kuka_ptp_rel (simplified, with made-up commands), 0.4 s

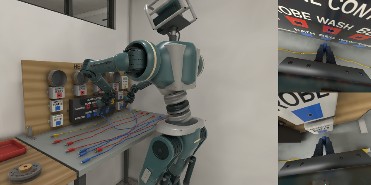R joints 82 28 -117 58 -98 30 -148, 676 -226 858, 53 11 -84, 19 -98 -1, 11. L joints 85 14 -119 77 -127 56 -84, 596 83 865, 54 10 -84, 18 -98 0, 11. Torso joints 454. Base. Camera -494 762 1188, 70 -70 -13, -71 -71 2

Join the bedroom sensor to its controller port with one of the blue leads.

R: PTP_REL {A1 -1.21, A2 -1.98, A3 1.52, A4 -4.30, A5 3.11, A6 0.56, A7 -4.27}
R: GRIP(0.0)
L: PTP_REL {A1 -0.33, A2 -0.60, A3 0.14, A4 -2.49, A5 0.86, A6 -0.93, A7 -1.79}
L: GRIP(0.1)
